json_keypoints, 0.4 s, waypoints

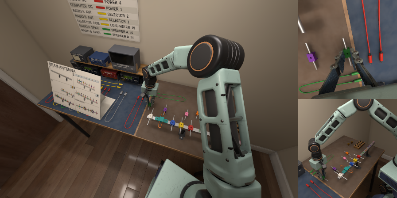R 384 430 33, 0 0 -100, -30 95 0, 19. Head 33 52. Camera -17 176 676, 52 34 -78, 55 -84 0
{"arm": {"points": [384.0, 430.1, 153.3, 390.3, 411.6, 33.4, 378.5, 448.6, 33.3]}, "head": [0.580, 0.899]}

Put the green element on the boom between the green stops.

{"arm": {"points": [370.9, 321.6, 259.6, 375.9, 307.0, 139.5, 366.8, 336.6, 139.6]}, "head": [0.577, 0.899]}
